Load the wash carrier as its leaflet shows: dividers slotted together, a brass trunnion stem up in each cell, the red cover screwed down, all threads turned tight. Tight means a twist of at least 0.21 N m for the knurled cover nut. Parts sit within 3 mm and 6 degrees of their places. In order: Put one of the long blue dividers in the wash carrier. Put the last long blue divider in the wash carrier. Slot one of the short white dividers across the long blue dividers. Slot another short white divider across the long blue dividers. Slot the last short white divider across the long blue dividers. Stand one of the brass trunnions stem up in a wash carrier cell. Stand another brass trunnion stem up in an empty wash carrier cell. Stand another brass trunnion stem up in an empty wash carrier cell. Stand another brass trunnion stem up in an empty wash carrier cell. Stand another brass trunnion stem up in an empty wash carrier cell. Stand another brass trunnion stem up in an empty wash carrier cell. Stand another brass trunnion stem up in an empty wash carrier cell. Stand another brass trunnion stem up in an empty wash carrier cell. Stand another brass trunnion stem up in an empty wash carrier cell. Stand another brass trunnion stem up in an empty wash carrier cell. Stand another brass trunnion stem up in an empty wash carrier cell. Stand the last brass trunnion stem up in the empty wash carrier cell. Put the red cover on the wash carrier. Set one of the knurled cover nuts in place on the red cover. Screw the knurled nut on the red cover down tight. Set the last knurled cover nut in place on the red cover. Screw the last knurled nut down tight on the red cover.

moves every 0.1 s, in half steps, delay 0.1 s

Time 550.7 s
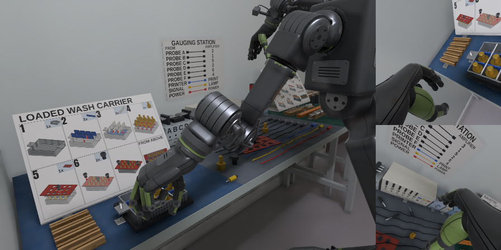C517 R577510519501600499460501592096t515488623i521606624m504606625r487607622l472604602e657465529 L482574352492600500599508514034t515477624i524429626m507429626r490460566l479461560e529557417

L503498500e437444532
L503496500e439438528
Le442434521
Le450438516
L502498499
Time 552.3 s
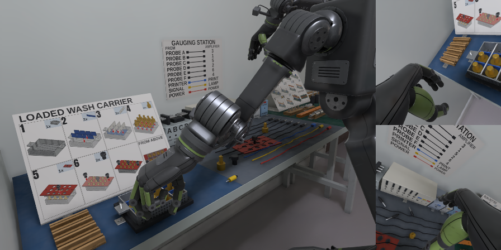C517 R577511519501600499460501592096t515488623i521606624m504606625r487607622l472604602e657465529 L482574352493600500599507514034t515477624i524429626m507429626r490460566l479461560e533560415

Le565534449
L503498498e565528447
Le566520444
Le563514441
Le564508438
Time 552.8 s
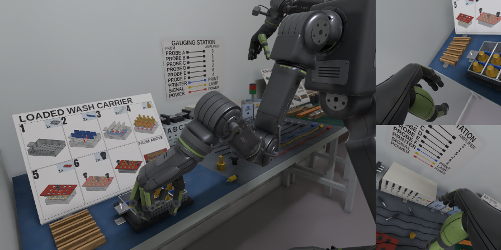C517 R577510519501600499460501592096t515488623i521606624m504606625r487607622l472604602e657465529 L482574352493600500599507514034t515477624i524429626m507429626r490460566l479461560e548566403

Le564502435
Le560494433
Le558486432
L502496499e556480431
Le554472430
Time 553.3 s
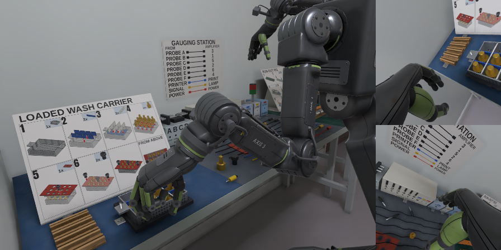C517 R577510519501600499460501592096t515488623i521606624m504606625r487607622l472604602e657465529 L482574352493600500599507514034t515477624i524429626m507429626r490460566l479461560e568565381

Le549466431
Le546460431
Le540454432
Le536446433
L502496499e531440436
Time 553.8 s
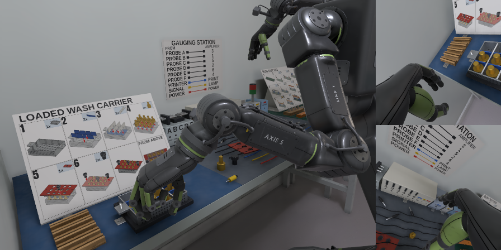C517 R577510519501600499460501592096t515488623i521606624m504606625r487607622l472604602e657465529 L482574352493600500599507514034t515477624i524429626m507429626r490460566l479461560e581553362

L504494509501502502500e524452454
L508492526500506503500e516478481
L515492548500512503500
L518496571500518503500
L521498585500522503500
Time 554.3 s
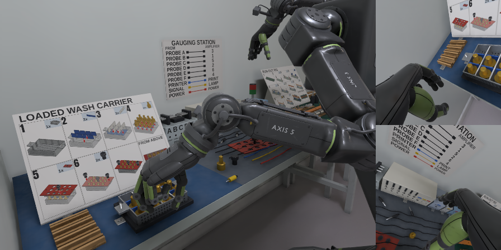C517 R577510519501600499460501592096t515488623i521606624m504606625r487607622l472604602e657465529 L484574360491600501599508507034t515477624i524429626m507429626r490460566l479461560e586547358

L522498594500524503500
L525498598501524502500
L524498600501524502500
L525498602501526502500
L526498599501526502500
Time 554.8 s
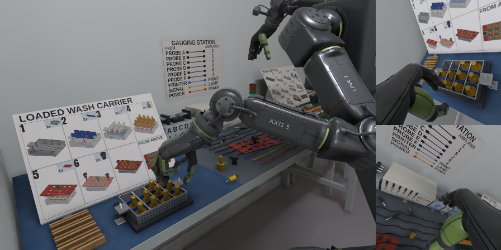C517 R577510519501600499460501592096t515488623i521606624m504606625r487607622l472604602e657465529 L489574386489599502598511485034t515477624i524429626m507429626r490460566l479461560e589551362

L524498600501524502500
L523498599501524502500
L523498599501524502500
L524498600502526503500e482526530
L526498599502526503500e481534543
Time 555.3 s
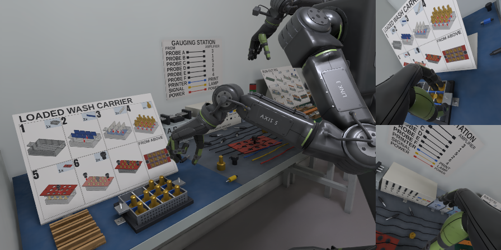C517 R577510519501600499460501592096t515488623i521606624m504606625r487607622l472604602e657465529 L495574414488599505592513462034t515477624i524429626m507429626r490460566l479461560e585557368

L526498599501524502500e476530542
L526496599501524502500e463514517
L529496597502524503500e448492488
L535496595504524502500e437484476
L543496592503526500500e446496499
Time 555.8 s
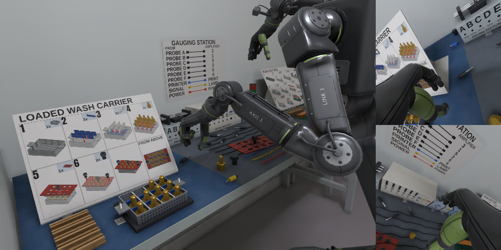C517 R577511519501600499460501592096t515488623i521606624m504606625r487607622l472604602e657465529 L501574439487599508581515444034t515477624i524429626m507429626r490460566l479461560e577560372

L549498590503526500500e464514525
L555498588504524502500
L562496584504524502500
L565496579503526500500
L570496575503526500500
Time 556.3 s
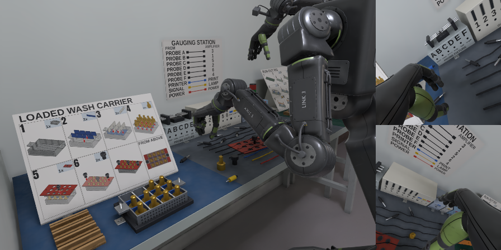C517 R577511519501600499460501592096t515488623i521606624m504606625r487607622l472604602e657465529 L516573466488598513564518425034t515477624i524429626m507429626r490460566l479461560e566564380

L574496570503524500500
L577496568504524502500
L581496566504524502500
L582496564503524500500
L581496566503526500500e485512548
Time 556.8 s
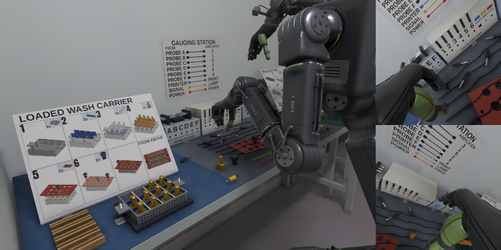C517 R577511519501600499460501592096t515488623i521606624m504606625r487607622l472604602e657465529 L537573486490598518544520413034t515477624i524429626m507429626r490460566l479461560e567569393

L581496566503526500500e472508547
L579498564503524500500e485508552
L579496564504524499500e484506558
L581494563504526499500e478504559
L581496563503526500500e484502565
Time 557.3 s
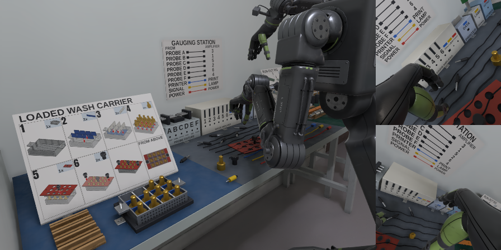C517 R577511519501600499460501592096t515488623i521606624m504606625r487607622l472604602e657465529 L556573503494598521525522406034t515477624i524429626m507429626r490460566l479461560e562571405

L582496564502526499500e478498569
L582496564503526498500e469490571
L579498564504524499500e475488572
L577502561504524499500e481486570
L571508555503522498500e479484564
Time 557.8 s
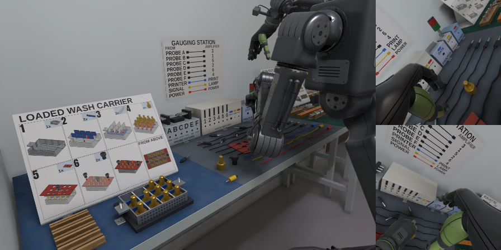C517 R577511519501600499460501592096t515488623i521606624m504606625r487607622l472604602e657465529 L580573523499597524499524403034t515477624i524429626m507429626r490460566l479461560e555569428

L553520541503518498500e481486543
L525534519502510499500e489494508
L507532503
L500516497
hold
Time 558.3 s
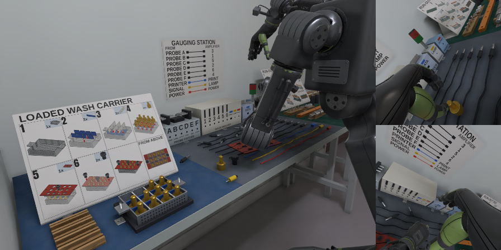C517 R577510519501600499460501592096t515488623i521606624m504606625r487607622l472604602e657465529 L589580531502597525489525404034t515477624i524429626m507429626r490460566l479461560e553567432

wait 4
L500498497
hold
L499498498
hold
hold
L503510493498502501500t500495500i500505500m500505500
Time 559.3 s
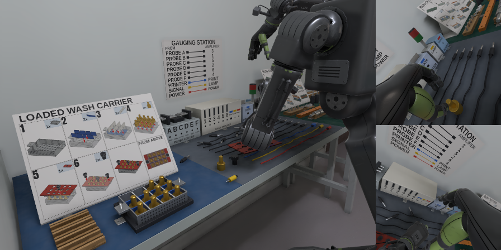C517 R577510519501600499460501592096t515488623i521606624m504606625r487607622l472604602e657465529 L589580531502597525489525404034t515477624i524429626m507429626r490460566l479461560e553567432

L502522489t501490498i499506498m500505498r500500499l500500499
L501526492498502501500t500496500i500505500m500505500r500500501l500501500
L501524494t501488497i499507498m500506498r500500499l500500499
L500524497t500503501i500498501m500499501r500500501l500500501
L502526499t501490498i499504499m500505499r500500498l500500499
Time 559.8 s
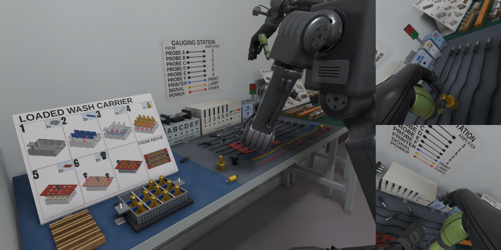C517 R577510519501600499460501592096t515488623i521606624m504606625r487607622l472604602e657465529 L589586529502597524488524404016t516467623i523437625m507436624r490460566l479461559e552568429

L502516499t499506502i501497501m500498501r500500501l500500501
hold
Lr500500501
Li500499500
Lt500494500i500505500m500505500
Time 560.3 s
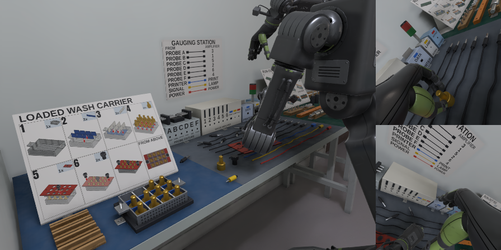C517 R577510519501600499460501592096t515488623i521606624m504606625r487607622l472604602e657465529 L589589529502597524488524404023t515472625i524434625m507434625r490460566l478461560e553568428

Lm500505500
Lt500493500i500505500m500505500
Lt500495500i500505500m500501500
Lt500498499i500501499m500501499l501500499
Lt501493497i499503498m500503498r500500498l501500498
Lt501489496i499504498m499506498r500500497l501500497
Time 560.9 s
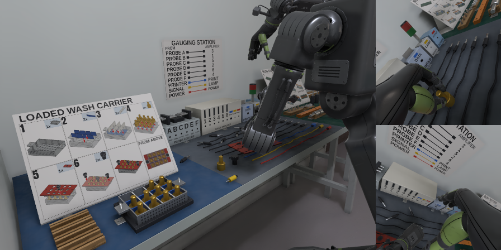C517 R577510519501600499460501592096t515488623i521606624m504606625r487607622l472604602e657465529 L589589529502597524488524404009t515464624i524441625m507439625r490460566l479461559e553568428

Lt501490497r500500497
L502492499r500500497l501500497
L502474499i499504499m500506498r500500497
L502452499t501490497i499505499r500500497l500500498
L495430493m500507497r500500497l500500498
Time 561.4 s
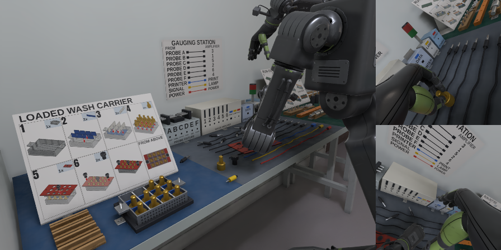C517 R577511519501600499460501592096t515488623i521606624m504606625r487607622l472604602e657465529 L589585529502597524488524404006t515462624i523442625m506440625r490460561l479461555e552568429

L487414485t500488496l500500498
L467422464t500487495i499505498m500508497r500499497l500499498
L448440444t501486495i499506498l500499498
L434464431498500501500t501485494m500509496
L428482426r500499498l500499499
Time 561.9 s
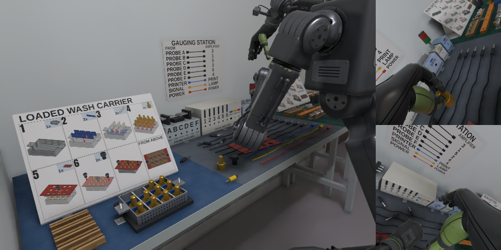C517 R577510519501600499460501592096t515488623i521606624m504606625r487607622l472604602e657465529 L578567518502597524488524404005t515462624i524443625m506440625r490459558l479460552e543564425

L426492423497500500500l500499499
L426498423
L426500423t500486495r499499499l500499499
L427498424
L427498424498500501500
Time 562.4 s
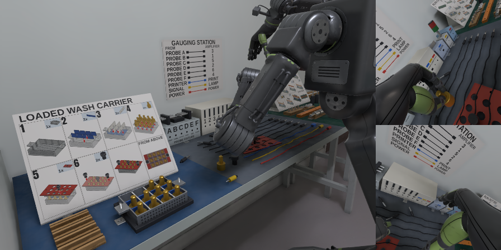C517 R577510519501600499460501592096t515488623i521606624m504606625r487607622l472604602e657465529 L558567497502597523488523403005t515462624i524443625m506441625r490458556l478458551e525552396

L429498423
L434498427e475402395
L436496430e514434402
L433496430e542458407
L428498426498498501500e548458415
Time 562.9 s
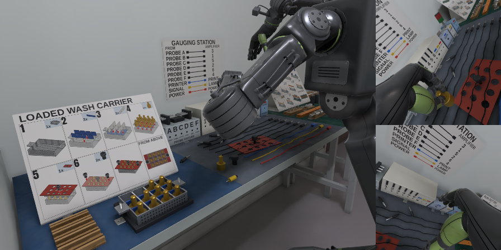C517 R577511519501600499460501592096t515488623i521606624m504606625r487607622l472604602e657465529 L541566478503597523487523404005t515462624i524443625m506441625r490458556l478458551e521532372

L424500424497498502500e559476427
L423500422e577510446
L425500421e585538464
L427500421497500500500e577550485
L427500421e554536494
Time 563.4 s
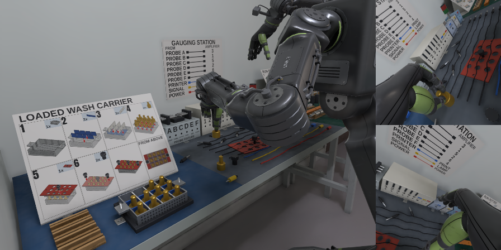C517 R577510519501600499460501592096t515488623i521606624m504606625r487607622l472604602e657465529 L518566455502598522488522403005t515462624i524443625m506441625r490458556l478458551e544533354

L429500423e532520497
L427502421e521522505
L429500423497500500500e509514506
L430500422e494498502
L430502422e484490499
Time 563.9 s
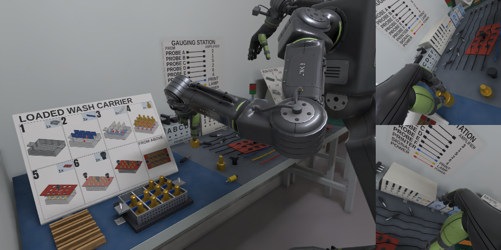C517 R577510519501600499460501592096t515488623i521606624m504606625r487607622l472604602e657465529 L498566434502598521488521403005t515462624i524443625m506441625r490458556l478458551e548536354

L429500423e478486501
L429498423
L430498425498500501500
L430500425
L430500425496500501500
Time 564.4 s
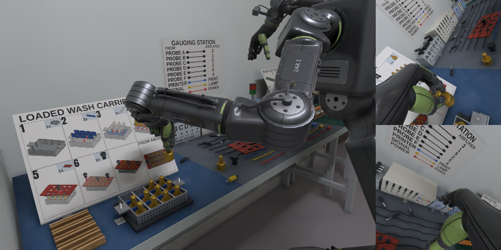C517 R577510519501600499460501592096t515488623i521606624m504606625r487607622l472604602e657465529 L477566413502598521488521403005t515462624i524443625m506441625r490458556l478458551e540532356

L430500425
L436514430
L446530440
L467542464
L490546485
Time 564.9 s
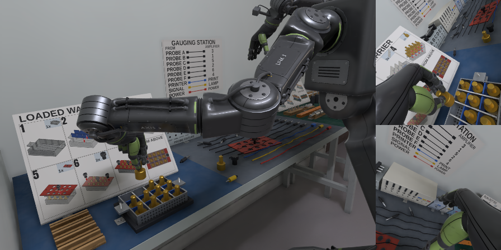C517 R577510519501600499460501592096t515488623i521606624m504606625r487607622l472604602e657465530 L461572396502598520488520403005t515462624i524443625m506441625r490458556l478458551e528527361

L502532496e495502506
hold
hold
hold
hold
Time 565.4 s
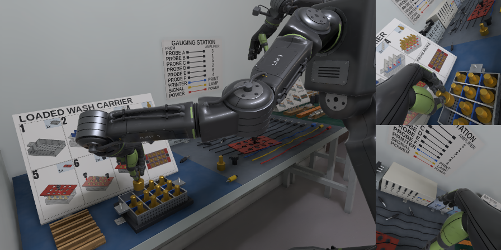C517 R577510519501600499460501592096t515488623i521606624m504606625r487607622l472604602e657465530 L461577396501598519488519403005t515462624i524443625m506441625r490458556l478458551e528528362

L503498500t499486495i499504499m499510495r500499500
hold
hold
L506496501
hold
hold
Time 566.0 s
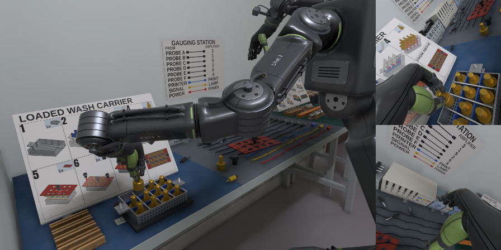C517 R577510519501600499460501592096t515488623i521606624m504606625r487607622l472604602e657465530 L461577396502598519488519403005t514462624i524444625m506441625r490457556l478458551e528528362

hold
L502500499499500498500
L503504498500500497500
L503510498500500497500
L504518499
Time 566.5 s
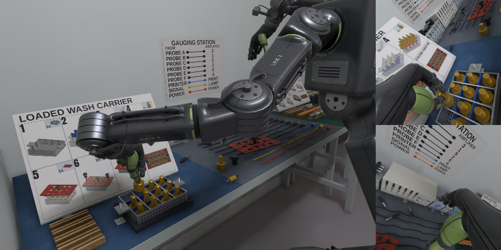C517 R577510519501600499460501592096t515488623i521606624m504606625r487607622l472604602e657465530 L461579396503598519489520403005t514462624i524444625m506441625r490457556l478458551e527528363

L503522500
L503526500
L502526499
L504522499
L504510499
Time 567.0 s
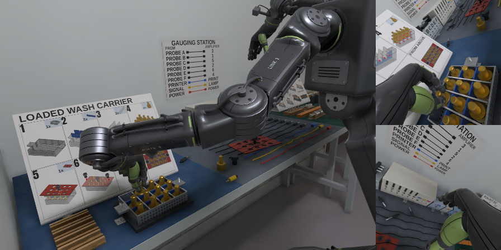C517 R577510519501600499460501592096t515488623i521606624m504606625r487607622l472604602e657465530 L461586396503598519488519403005t514462624i524444625m506441625r490457556l478458551e526531365

hold
L502496499
hold
hold
L503496500
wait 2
L503494500
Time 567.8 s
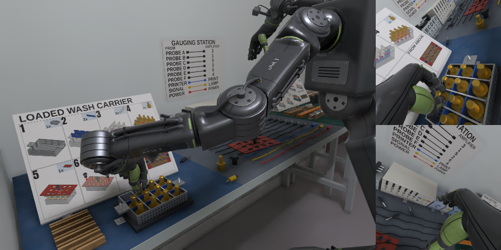C517 R577510519501600499460501592096t515488623i521606624m504606625r487607622l472604602e657465530 L461587396503598519489519403005t514462624i524444625m506441625r490457556l478458551e526531366

hold
hold
hold
Lt500493498i500502499m500505498
L503496498500498500500t500501500i500501500m500501500
Lt500502500i500498500m500498500
